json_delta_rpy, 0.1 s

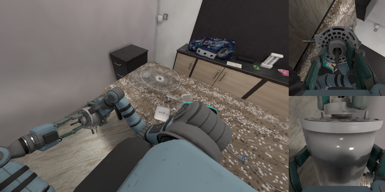R 474 -94 215, 49 47 -74, 86 -13 49, 111. L 457 -21 272, 16 -85 -50, 52 -36 77, 45. Camera 73 -61 701, 43 -51 -74, -76 -65 0

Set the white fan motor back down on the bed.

{"right": {"grip": 0.84}, "left": {"position": {"x": 0.3, "y": 0.0, "z": 0.5}, "rotation": {"roll": 2.9, "pitch": -9.6, "yaw": -6.5}, "grip": 0.31}}
